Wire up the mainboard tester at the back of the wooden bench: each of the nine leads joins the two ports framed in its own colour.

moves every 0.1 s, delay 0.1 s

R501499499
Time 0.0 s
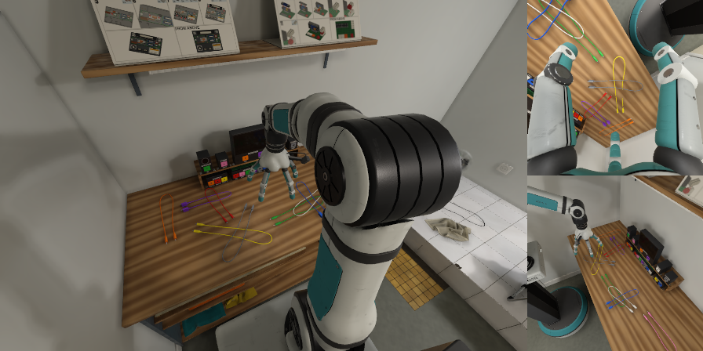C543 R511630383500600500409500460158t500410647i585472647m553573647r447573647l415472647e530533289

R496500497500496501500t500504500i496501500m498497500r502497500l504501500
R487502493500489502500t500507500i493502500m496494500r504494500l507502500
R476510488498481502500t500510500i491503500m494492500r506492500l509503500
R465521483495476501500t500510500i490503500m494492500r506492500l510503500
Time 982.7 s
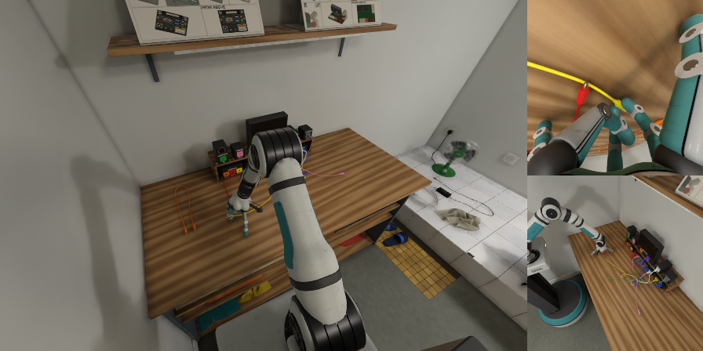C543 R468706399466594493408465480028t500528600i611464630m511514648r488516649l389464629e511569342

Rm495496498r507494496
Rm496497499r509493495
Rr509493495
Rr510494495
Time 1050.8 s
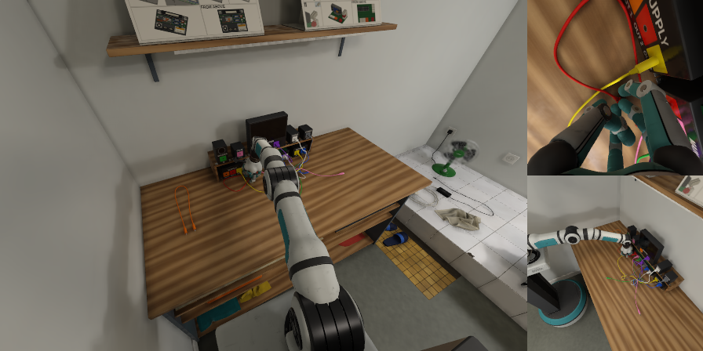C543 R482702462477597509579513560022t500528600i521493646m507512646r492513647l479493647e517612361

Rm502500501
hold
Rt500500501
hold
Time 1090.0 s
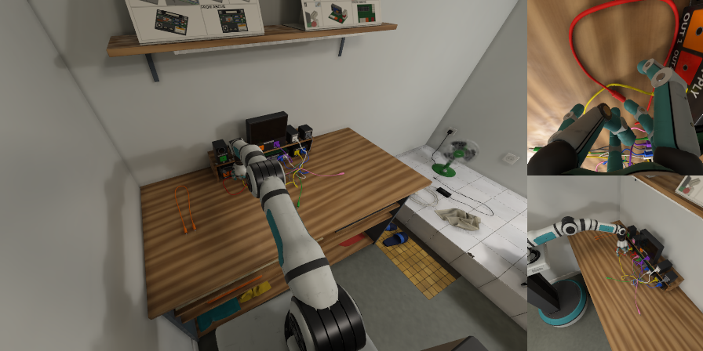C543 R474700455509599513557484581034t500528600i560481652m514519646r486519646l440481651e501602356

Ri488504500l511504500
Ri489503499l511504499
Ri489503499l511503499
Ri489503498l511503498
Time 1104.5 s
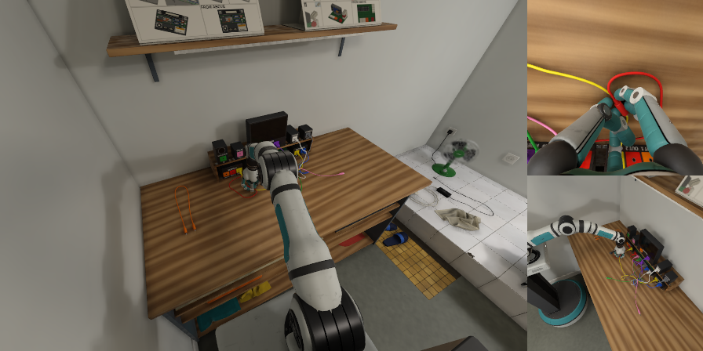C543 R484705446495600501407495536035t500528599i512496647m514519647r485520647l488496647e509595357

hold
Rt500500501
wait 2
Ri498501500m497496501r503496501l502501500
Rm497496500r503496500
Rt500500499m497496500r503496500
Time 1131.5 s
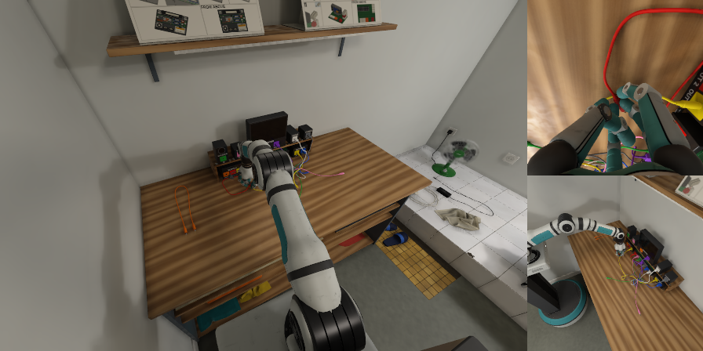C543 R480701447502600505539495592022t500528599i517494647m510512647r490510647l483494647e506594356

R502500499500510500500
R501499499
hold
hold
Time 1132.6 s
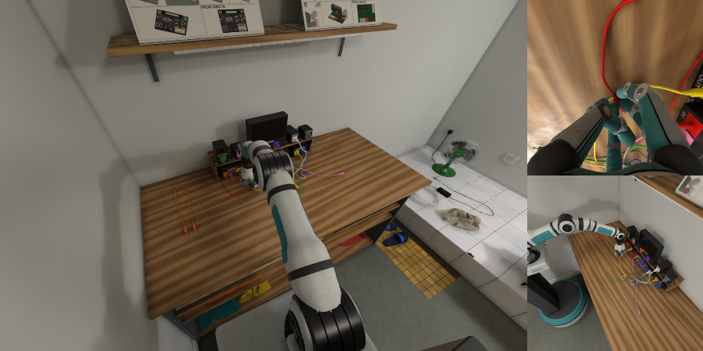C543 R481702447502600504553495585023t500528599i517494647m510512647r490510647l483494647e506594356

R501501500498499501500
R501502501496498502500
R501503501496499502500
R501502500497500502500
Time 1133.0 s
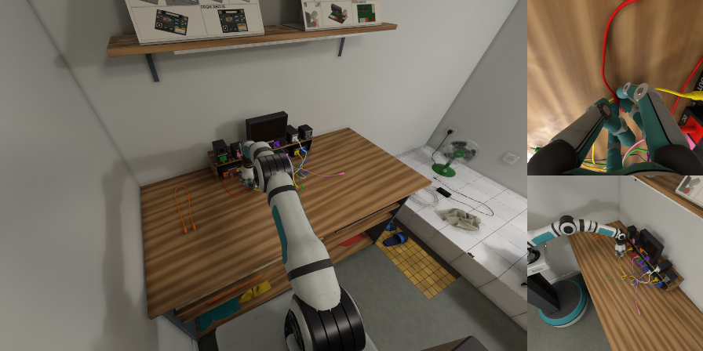C543 R481702447501600501552498586022t500528599i517494647m510512647r490510647l483494647e506597357

R502501500
hold
hold
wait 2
Rt500500501i496501500r502502500l504502500
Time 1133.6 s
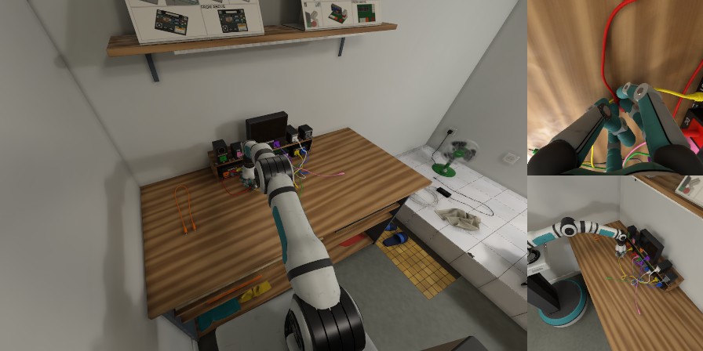C543 R481703447499600499552501586023t500528599i517494647m510512647r490510647l483494647e507600358

R500499499i495502500r503503500
Rm492499497r506504499l505502500
Ri497501500m495499498r508502498
Rt500500499m496500498r510500497
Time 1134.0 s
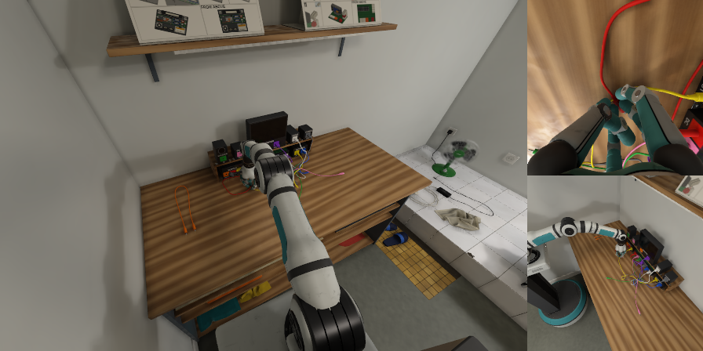C543 R481703447499600499552501586024t500528600i514495647m508513647r488512648l486495647e507600358

Ri499500500r511497496
Rm496500499r512496495
hold
hold
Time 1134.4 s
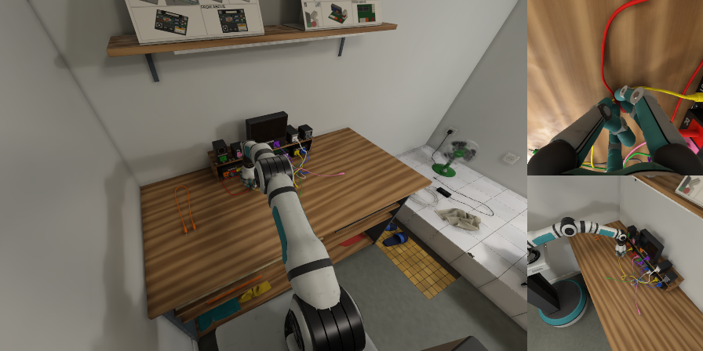C543 R481703447499600499552501586025t500528599i512496647m510514648r490513647l488496647e507600358

hold
Rt500500501m503504500r497504500
Rm503504500r497504500
Rm504503500r495502500
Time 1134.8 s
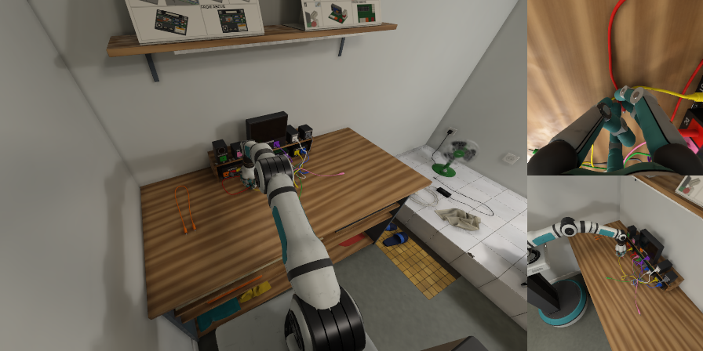C543 R485703446499600499551501586023t500528599i512496647m511516649r495510645l488496647e511599357

Rt500500499r495503500
R501499499m500500499r496505501
Rm499500499r496506502
Rm500501499
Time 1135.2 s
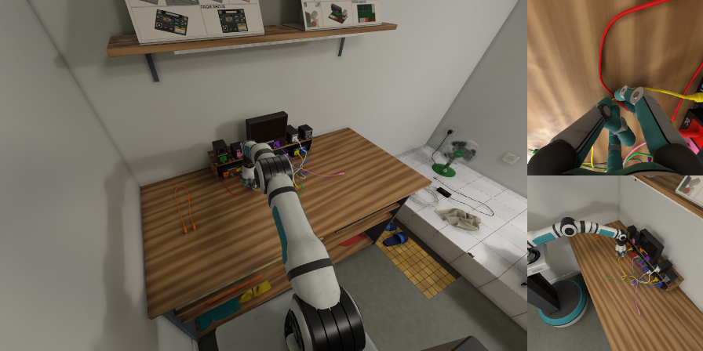C543 R481703447499600499552501586031t500528599i512496647m515519649r488515645l488496647e507600358

Rt500500501m500501499r498503501
Rm500501499r499502500
hold
hold
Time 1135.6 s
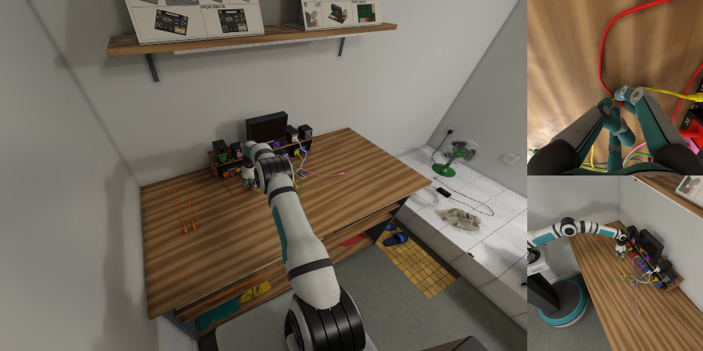C543 R481703447499600499552501586035t500528600i512496647m514519647r486519647l488496647e507600358

R500500500503497499500
R499500500506495497500t500500499
R499501499506496497500
R499501500504498498500
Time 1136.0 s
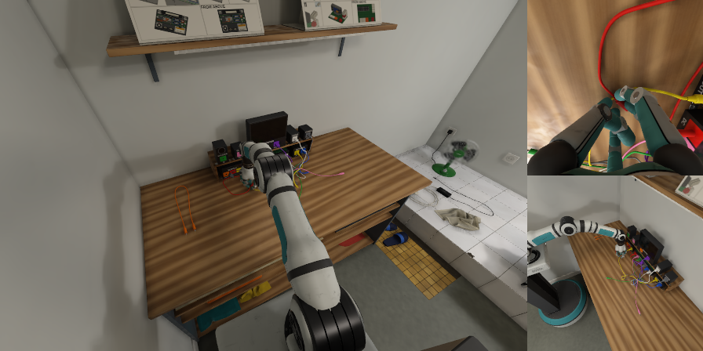C543 R484704447501600503548497588035t500528600i512496647m514519647r486520647l488496647e510597356

R500502500
Rt500500501
hold
hold
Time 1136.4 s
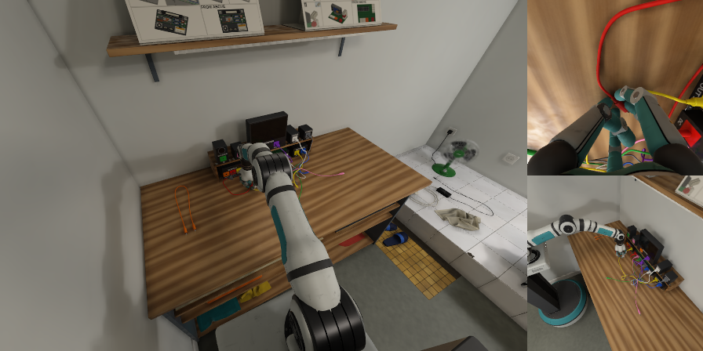C543 R481705448503600506547493588035t500528600i512496647m514519647r486520647l488496647e505597356

Rm497496500r503496500
hold
Rt500500499m497496500
Rm497496500r503496500
Rm497496500r503496500
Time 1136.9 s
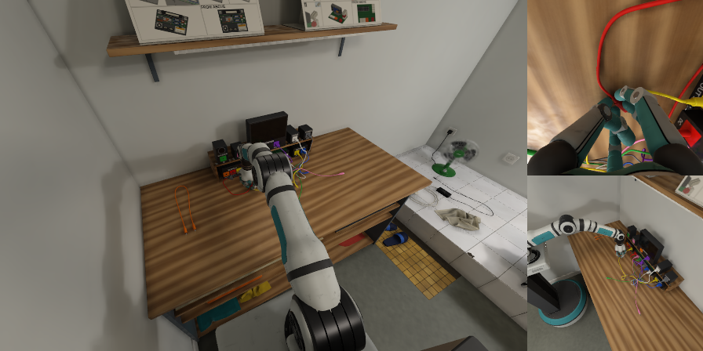C543 R481705448503600506547493588030t500528600i512496647m512516647r488516647l488496647e505597356

Rr503496500
Rt500500501m496495499r503496500
Rm495495498r504497500
Rm493495497r505497499
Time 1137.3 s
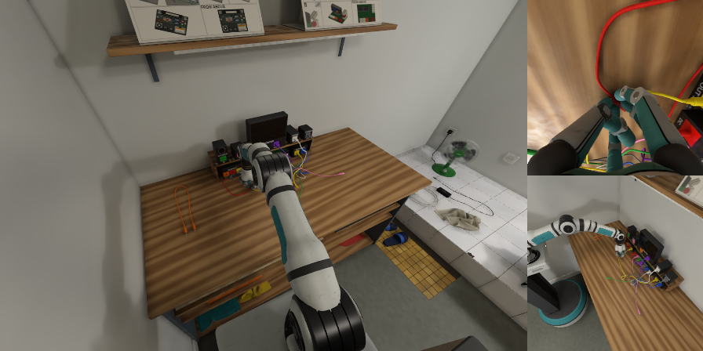C543 R484704447503600506546493588025t500528599i512496647m511513648r489513648l488496647e510596356

Rm492495496r507496498
Rm491497496r509496496
Rt500500499m491499496r509498496
hold
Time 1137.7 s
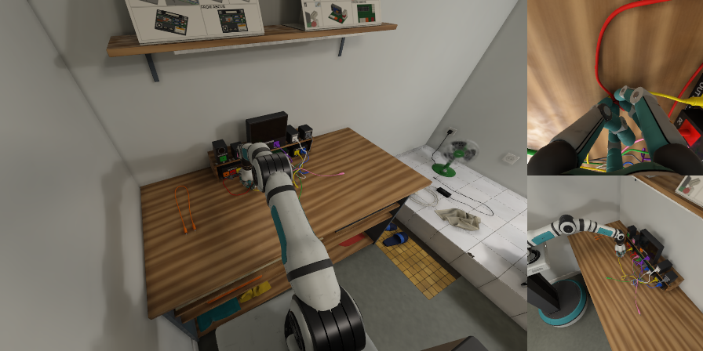C543 R484704447503600506546493588022t500528600i512496647m510511648r490511648l488496647e509596356

hold
hold
R501498499
hold
R501497499
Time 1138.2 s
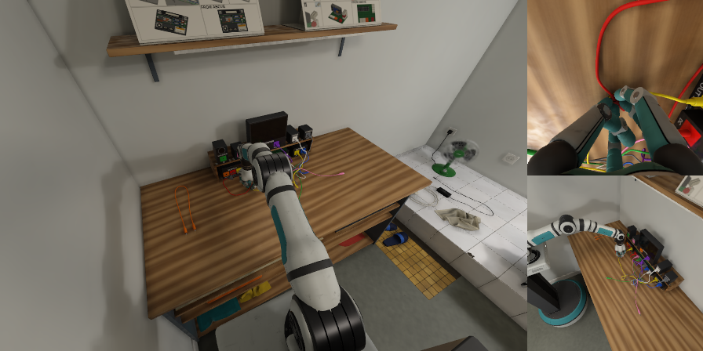C543 R481705448503600506547493588023t500528599i512496647m510511647r490511648l488496647e505596356

R501496499
R500495499
R500496500
hold
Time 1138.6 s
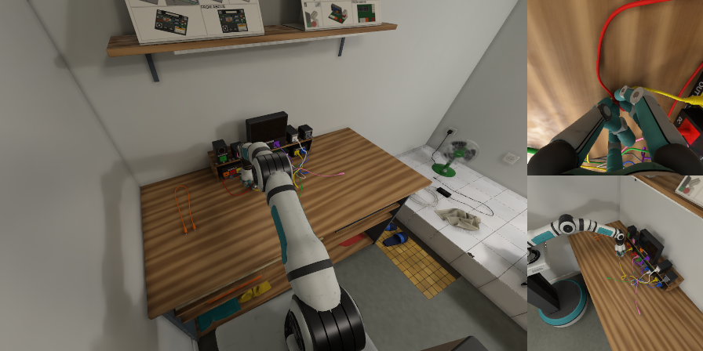C543 R481704448503600506547493588023t500528599i512496647m510511647r490511648l488496647e505596356

R501498499
hold
hold
R501498499499501501500
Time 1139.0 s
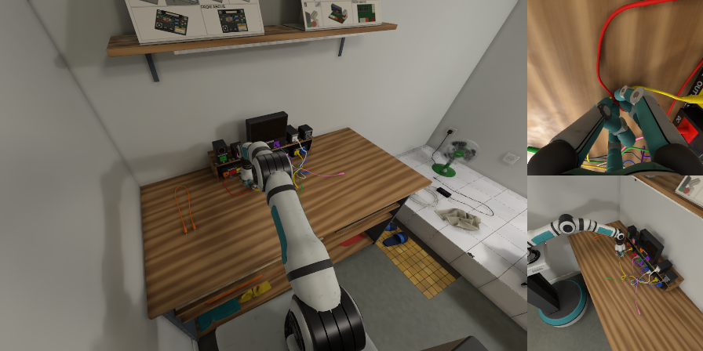C543 R480703448503600506547493588023t500528599i512496647m510511647r490511648l488496647e505595356

R501497499498502501500
R500497497498502501500
R498498496498503501500
R498499496
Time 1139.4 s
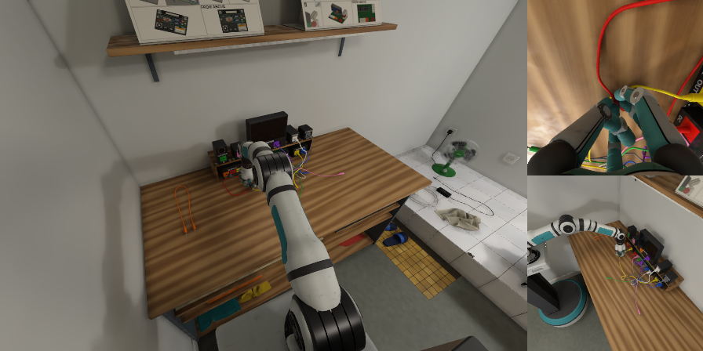C543 R480703447502600504549495587023t500528599i512496647m510511647r490511648l488496647e506596356

R499501497500502500500
R500501498500501500500
R500501499
hold
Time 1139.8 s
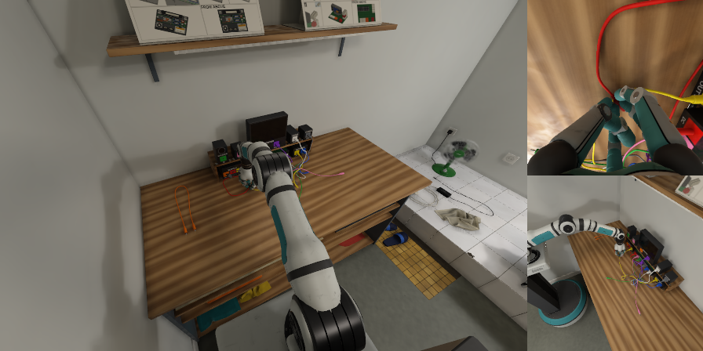C543 R480703446502600503551496586023t500528599i512496647m510511647r490511648l488496647e505596356

hold
hold
Rt500500501m503504500r497504500
hold
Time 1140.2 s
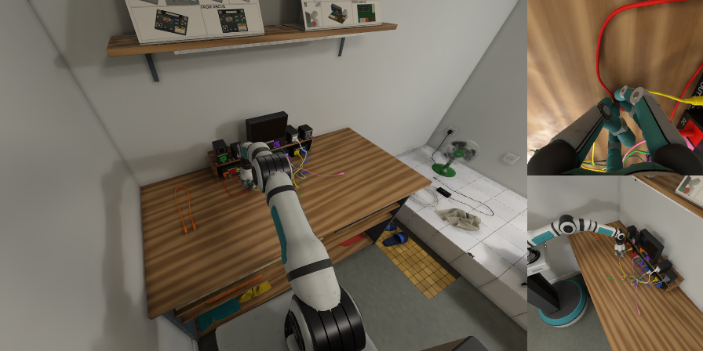C543 R479703446502600503551497586023t500528599i512496647m510511647r490511647l488496647e505597356

Rt500499500m503504500
Rt500499499m503504500r497504500
Rm502504500r498504500
Rm502504500r498505500
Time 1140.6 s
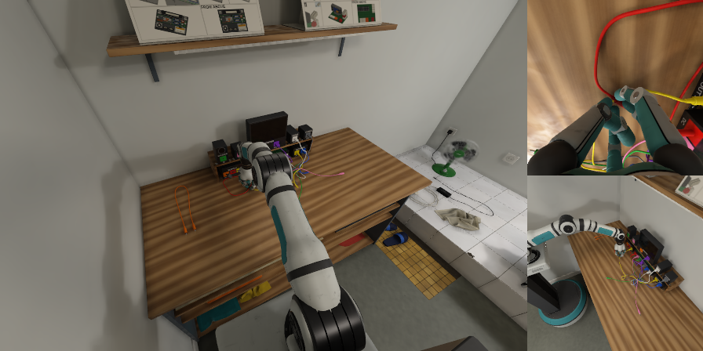C543 R479703446502600503551497586030t500527599i512496647m513516647r487516647l488496647e505597356

Rm501503500r499503500
Rt500501501
hold
hold
R502499500500497501500
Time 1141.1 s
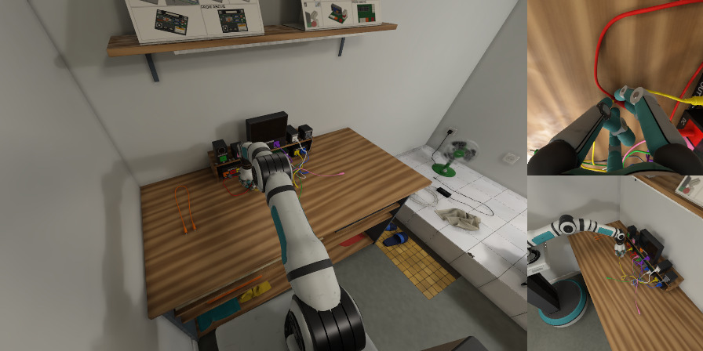C543 R479703446502600503551497586035t500528600i512496647m515519647r486519647l488496647e505597356

R502500500500495501500
hold
R501501499500499500500t500499499
R501501499
